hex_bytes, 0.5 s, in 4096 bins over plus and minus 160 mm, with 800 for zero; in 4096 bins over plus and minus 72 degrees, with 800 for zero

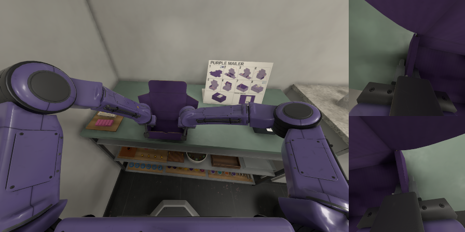R 70 585 427, 3 92 39, 100 0 -7, 13. L -151 586 445, 0 92 38, 100 3 -5, 15. Base. Head 0 49. Camera 1457, 0 75 66, 100 0 0

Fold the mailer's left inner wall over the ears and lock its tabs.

800800800800800800EDC7FB7FA805802807802DA3800800800800800
